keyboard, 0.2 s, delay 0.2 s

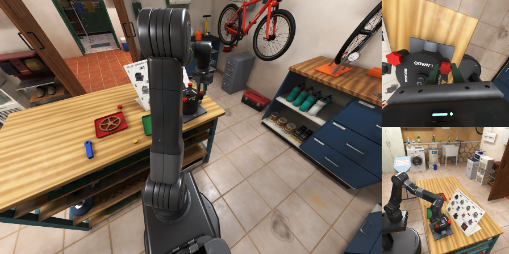R 63 427 667, 0 100 0, 79 0 -62, 30. Base. Camera 586, 0 74 67, 100 0 0

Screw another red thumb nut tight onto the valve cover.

> e23 x29
